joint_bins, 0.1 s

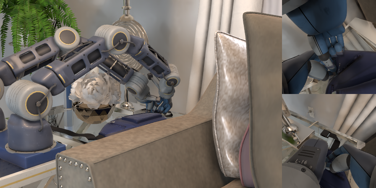R joints 11 56 1 70 40 46 -23, 834 -133 36, -30 52 -80, 94 2 -34, 0, tips 12 32 105, 13 47 106, 5 37 63, -8 34 55. L joints -7 63 40 77 -101 57 108, 842 -107 16, 16 7 -98, -93 -33 -18, 13, tips 12 -26 105, 18 -51 106, 3 -52 105, -11 -52 102. Torso joints 243. Camera -663 -1345 554, 74 64 -22, 65 -76 1

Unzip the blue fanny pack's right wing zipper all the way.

129 129 129 129 128 127 126 0 128 128 128 128 128 128 128 128 128 128 128 128 128 128 128 128 128 128 128 64 128 127 128 127 127 128 128 128 128 128 128 128 128
